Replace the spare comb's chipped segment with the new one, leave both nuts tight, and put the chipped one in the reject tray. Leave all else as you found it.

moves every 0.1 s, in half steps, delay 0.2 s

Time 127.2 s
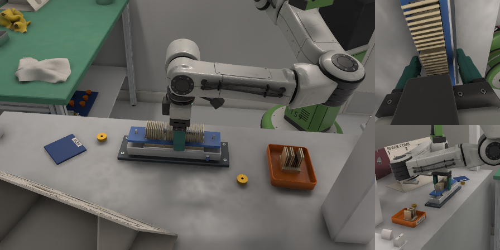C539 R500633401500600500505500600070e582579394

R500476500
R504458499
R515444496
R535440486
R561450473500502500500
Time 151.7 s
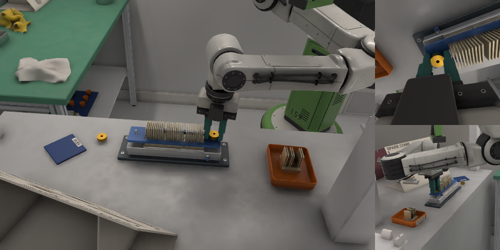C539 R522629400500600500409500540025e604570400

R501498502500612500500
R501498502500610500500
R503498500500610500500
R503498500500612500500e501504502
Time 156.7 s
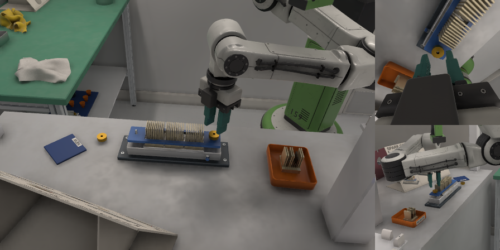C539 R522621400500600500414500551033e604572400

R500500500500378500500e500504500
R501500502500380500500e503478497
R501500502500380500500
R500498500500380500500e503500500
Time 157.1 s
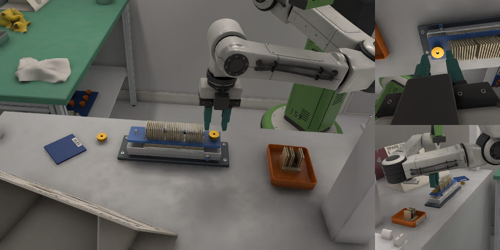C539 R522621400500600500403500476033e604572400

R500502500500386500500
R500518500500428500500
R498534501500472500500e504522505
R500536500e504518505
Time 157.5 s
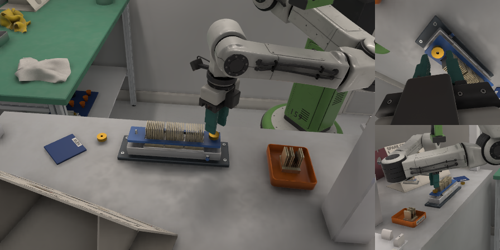C539 R522622400500600500444500417033e604574400

R500530500e503512503
R500518500
hold
hold
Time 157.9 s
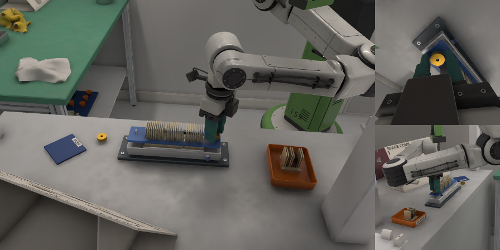C539 R522629400500600500446500416033e604576401

hold
R500500500500500500467
hold
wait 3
R500498500
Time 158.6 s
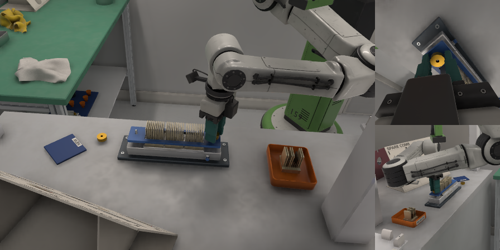C539 R522629400500600500446500416027e604577401

R500498500500524503500
R500498500500566503500
R500498500500598500500e502478496
R500498500499610498500
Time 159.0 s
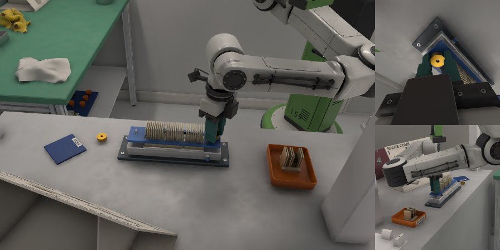C539 R522629400500600500423500436027e604576401

R500498500500612500500
R500498500500612500500e500482497
R500498500500612500500
R500498500500612500500e500480497
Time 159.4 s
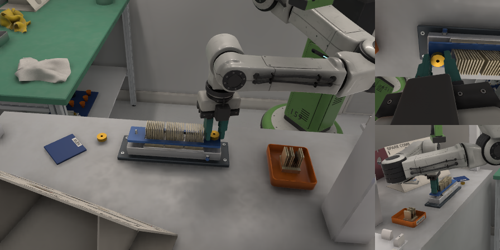C539 R522629400500600500400500501027e604572400

R500498500498612501500
R500498500498612501500
R500498500500612500500
R500498500500610500500
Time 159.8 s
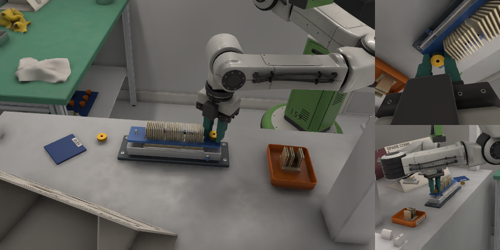C539 R522629400500600500440500580027e604569400

R502498499500610500500
R502498499500612500500e500500500
R502498499500612500500
R502498499500612500500
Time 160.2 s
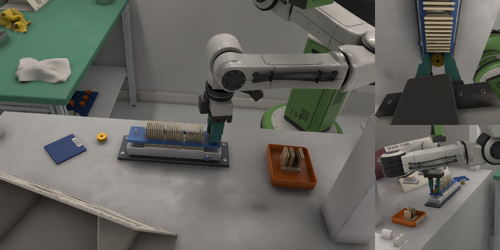C539 R522629400500600500515500599027e604568400

R502498499500612500500
R502498499500612500500e501508502
R502498499500610500500
R502498499498610501500
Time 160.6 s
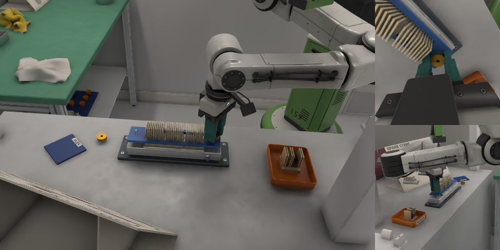C539 R522629400500600500576500565027e604568400

R502498499498612501500
R502498499498612501500
R502498499498612501500e501500502
R502498499500612500500e501510502
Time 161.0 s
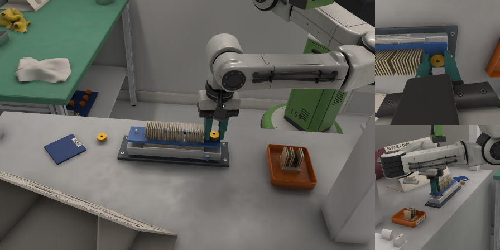C539 R522629400500600500598500481027e604568400

R502496499500612500500
R500496497500610500500
R499496498500586500500e500506500
R499496498498544501500
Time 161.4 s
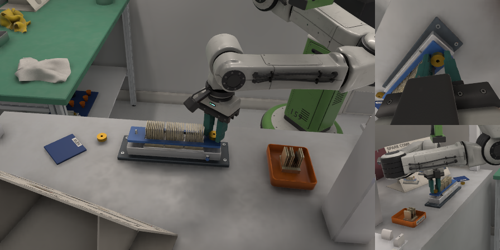C539 R522629400500600500562500422027e604568400

hold
R500496500500502500500
hold
hold
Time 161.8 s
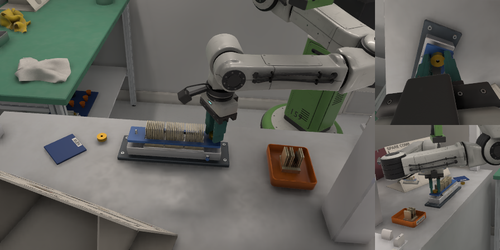C539 R522629400500600500545500411027e604570400

hold
hold
R500496500500500500510
R500496500500500500506
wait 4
R500492500
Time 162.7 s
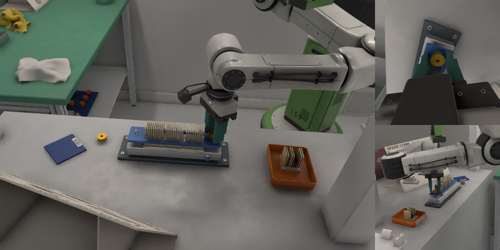C539 R522628400500600500545500411033e604569400

R500474500
R500462500
R500462500e499494498
R500474500500474500500
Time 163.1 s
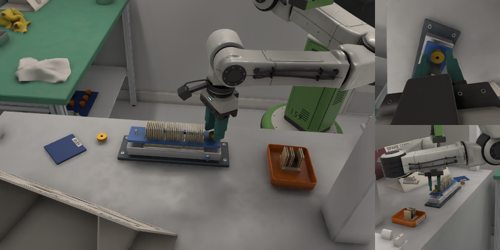C539 R522623400500600500545500411033e604567400

R501488502500428500500
R501498502500392500500
R500500500500380500500e498514501
R500500500500378500500
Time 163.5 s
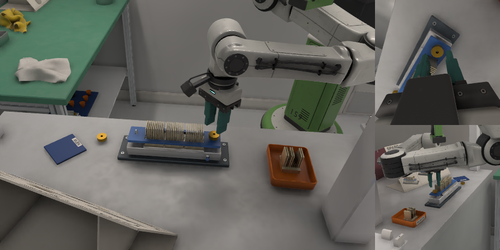C539 R522621400500600500585500448033e604569400

R500500500500380500500e498510501
R500500500500380500500
R500498500500378500500
R498500501500378500500e497510500
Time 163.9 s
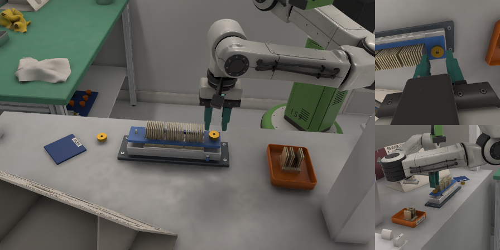C539 R522621400500600500598500521033e604572400

R500500500500380500500
R500498500500380500500e499492498
R500498500500380500500
R501500502500380500500
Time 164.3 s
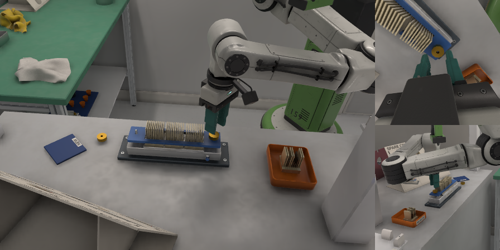C539 R522621400499600500546500589033e604573400

R501500502500378500500e502486499
R500498500500378500500e503474497
R500498500502380499500e500486497
R498500501501380502500
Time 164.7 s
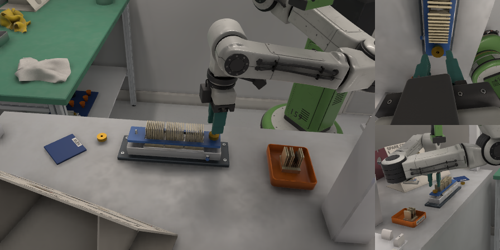C539 R522621400500600499452500588033e604571400

R500500500500378500500
R500500500500378500500e498514501
R500500500500380500500e500500500
R500498500500380500500e503476497
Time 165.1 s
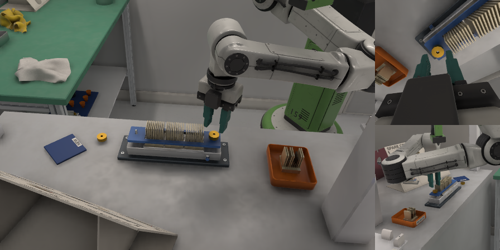C539 R522621400500600500405500530033e604574400

R500500500500380500500
R500500500501378502500e501502502
R500500500501378502500
R501508502500406500500
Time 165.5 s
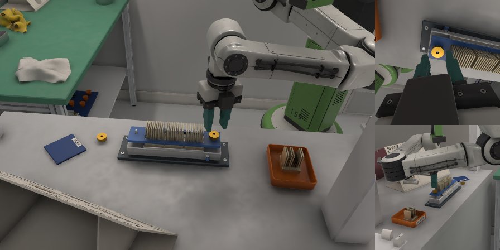C539 R522621400500600500422500437033e604572400

R501526502500452500500
R500536500e504518505
R500536500
R500524500
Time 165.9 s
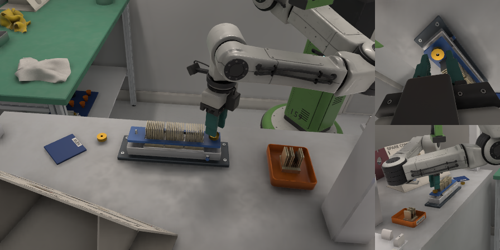C539 R522626400500600500446500416033e604576401

R500510500
R500502500
hold
hold
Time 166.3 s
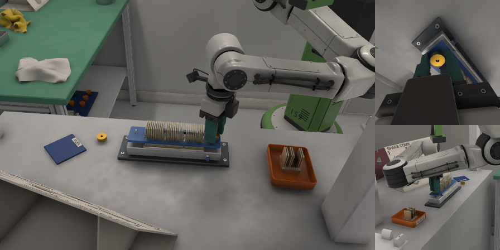C539 R522629400500600500446500416033e604578401

R500500500500500500467
hold
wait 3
R500498500
R500498500500506500500
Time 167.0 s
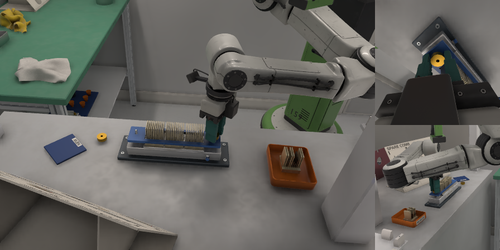C539 R522629400500600500446500416027e604578401

R500498500500544500500
R500498500498586501500e500480497
R500498500498608501500
R500498500500610500500
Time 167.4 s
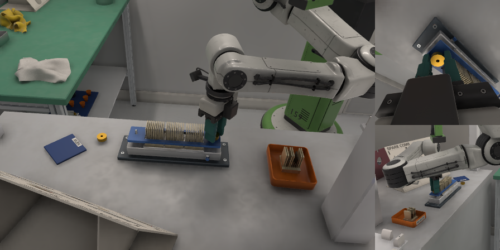C539 R522629400500600500417500445027e604576401

R500498500500610500500e502476496
R500498500498612501500
R500498500498612501500
R500498500500612500500
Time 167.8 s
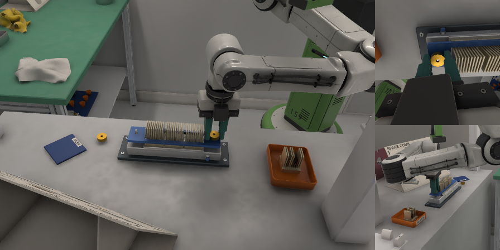C539 R522629400500600500402500521027e604572400

R500498500500612500500e500480497
R500498500500612500500
R500498500500612500500
R500498500500612500500
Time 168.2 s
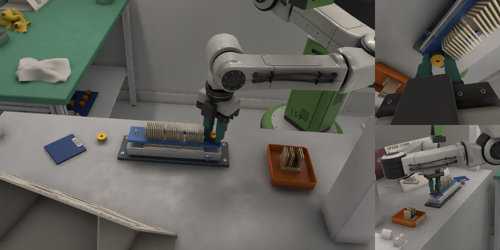C539 R522629400500600500448500585027e604569400

R502498499500610500500
R502498499500610500500e504506502
R502498499500612500500
R502498499500612500500
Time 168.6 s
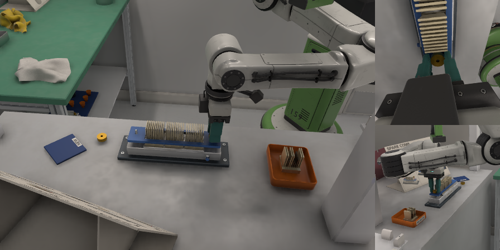C539 R522629400500600500515500599027e604568400

R502498499500612500500
R502498499500612500500e501506502
R502498499500612500500
R502498499500610500500
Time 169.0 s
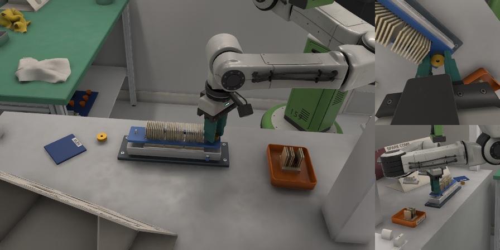C539 R522629400500600500582500557027e604568400

R502498499500610500500e503500500
R502498499500612500500
R502498499500612500500
R500496497498612501500e501502502
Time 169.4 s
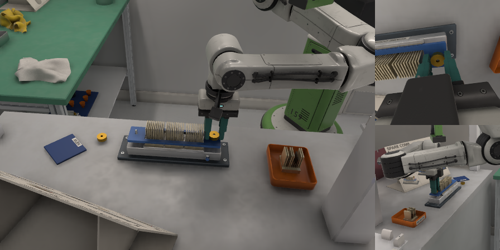C539 R522629400500600500598500481027e604569400

R500496497498612501500
R499496498500604500500
R499496498500566500500
hold
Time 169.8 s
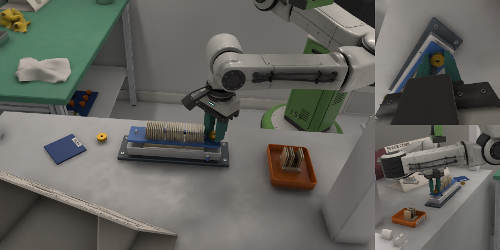C539 R522629400500600500555500417027e604568400

R499496498498504501500
hold
hold
R499496498500500500510
hold
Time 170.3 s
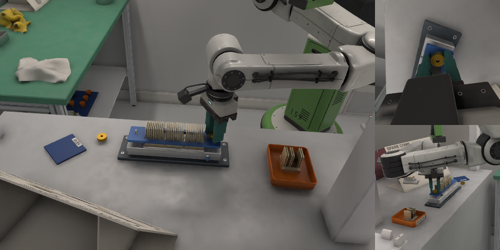C539 R522629400500600500545500411027e604568400

hold
R500498500
hold
hold
R500492500
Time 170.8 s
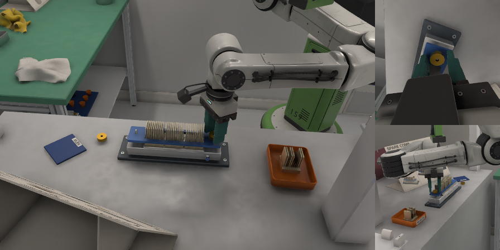C539 R522629400500600500545500411037e604568400

R500480500e500502500
R500462500e500506500
R498450501500498500500e497510500
R487448503500488500500e484506493
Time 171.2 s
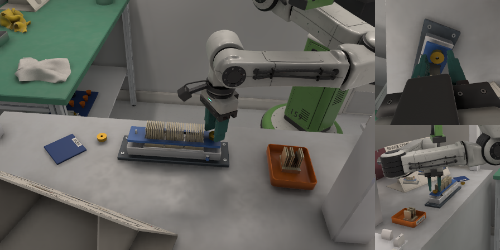C539 R522625400500600500545500411037e604568400

R470458507500470500500e464510486
R446474514500448500500e441508477
R422486519500428500500
R406496522500414500500
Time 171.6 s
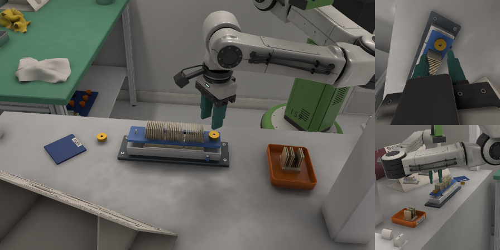C539 R514616402500600500568500427037e597570397

R402502523500408500500
R402508523500406500500e398498481
R402512520500404500500e400492487
R402514517498404501500e401498494
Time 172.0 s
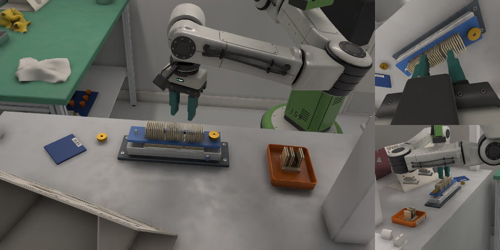C539 R493617406500600500599500484037e576571392

R402518517498406501500e403506500
R404524516500406500500
R404530513500404500500
R404536507498404501500
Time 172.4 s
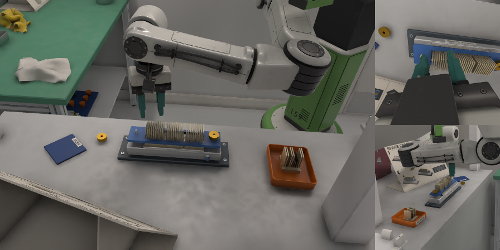C539 R473621409500600500587499550037e555572392

R405540505498406501500
R409540504498408501500e418520527
R413540503498414501500e422514529
R429534502498428501500e437514527
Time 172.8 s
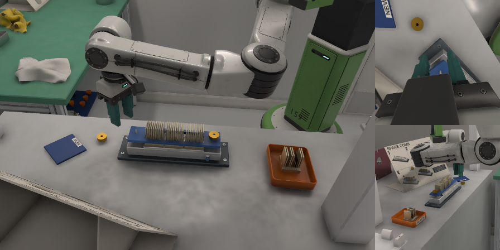C539 R455628411501600500544500590037e536577397

R452524502500450503500e457514520
R473512499500472503500e478506511
hold
hold
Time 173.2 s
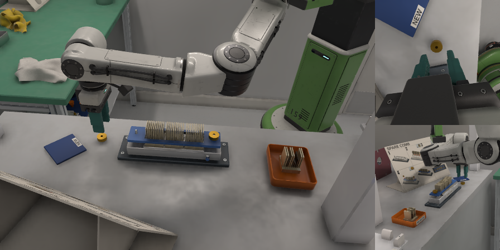C539 R444634411500600500505500600037e526579401

R500498500500500500500
hold
hold
R500512500500500500503
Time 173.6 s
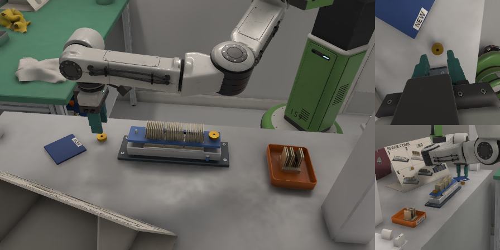C539 R444634411500600500505500600037e526579402

R500526500
R501542502
R501548502
R500540500
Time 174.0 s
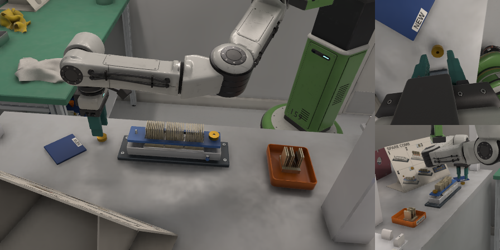C539 R444640411500600500505500600040e526582402

R500526500
R500512500
hold
hold
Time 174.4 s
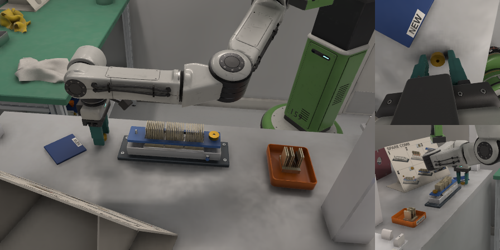C539 R444645411500600500505500600040e526585403

hold
R500498500500500500460
hold
hold
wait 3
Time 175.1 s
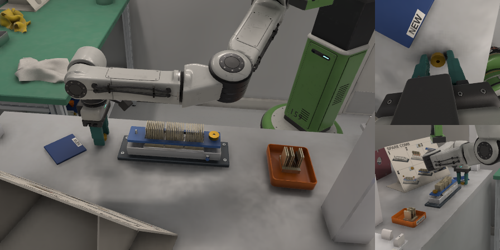C539 R444645411500600500505500600027e526585403

hold
hold
R501492502
R501480502
R504462499500492500500
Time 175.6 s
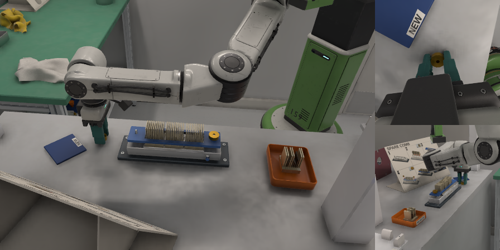C539 R444644411500600500505500600025e526585403

R512446495500478500500e512474487
R525440492500456500500e523476483
R537442487500432500500e534482482
R545448485500416500500e540490482
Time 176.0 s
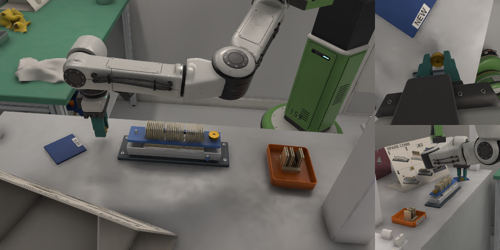C539 R447633410500600500482500598025e528581401

R550452484500408500500e543494482
R550456484500404500500e545492483
R551458483502404499500e546474480
R551460483502404499500e544468481
